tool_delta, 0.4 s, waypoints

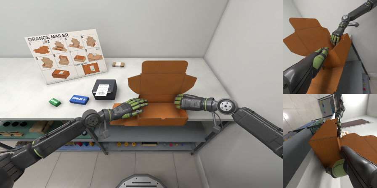R 216 511 391, -14 76 63, -98 -18 0, 11, tips 15 34 125, 21 59 126, 4 61 126, -13 64 122, -27 66 109. L -32 534 326, 52 84 15, -69 52 -50, 27, tips 49 -106 74, 27 -143 97, 5 -153 102, -18 -143 99, -40 -123 84. Base. Head 0 47. Camera 1337, 0 73 68, 100 0 0

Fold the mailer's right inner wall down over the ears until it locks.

R503499503500499500489t501513496i499489497m500493497r501499500l500500500 L501504505499499501502t502502502i500500500m500499500r499499500l501500501 B500500500
